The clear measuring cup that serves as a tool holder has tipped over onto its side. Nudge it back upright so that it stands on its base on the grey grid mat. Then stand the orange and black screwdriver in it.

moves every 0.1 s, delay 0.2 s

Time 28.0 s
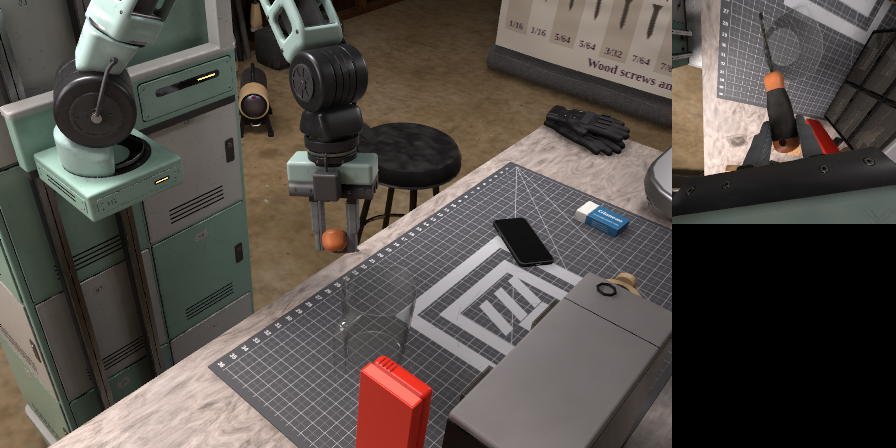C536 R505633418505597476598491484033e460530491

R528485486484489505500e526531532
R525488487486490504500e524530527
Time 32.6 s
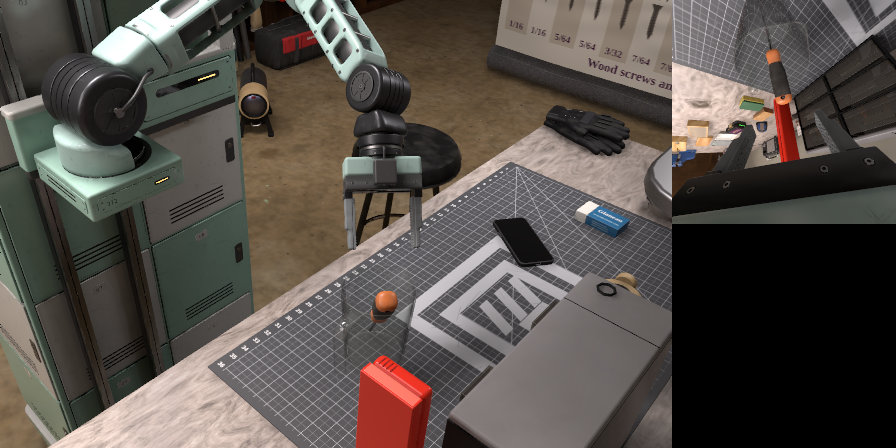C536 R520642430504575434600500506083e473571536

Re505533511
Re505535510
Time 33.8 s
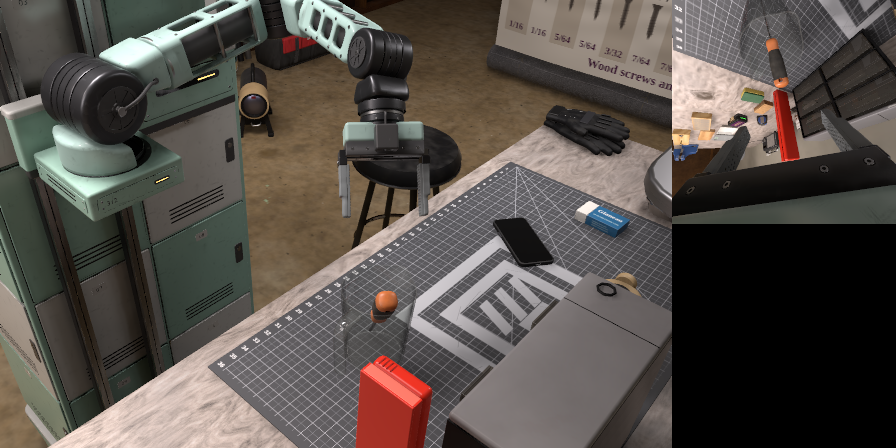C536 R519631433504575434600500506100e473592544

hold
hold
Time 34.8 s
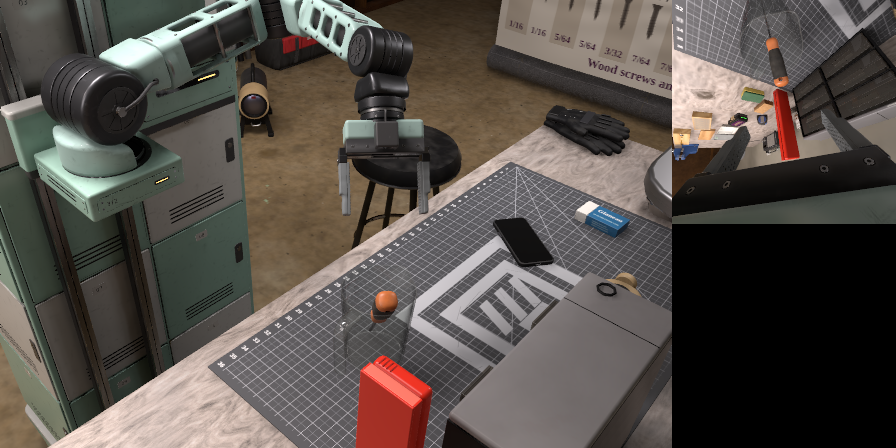C536 R519631433504575434600500506100e473592545

done
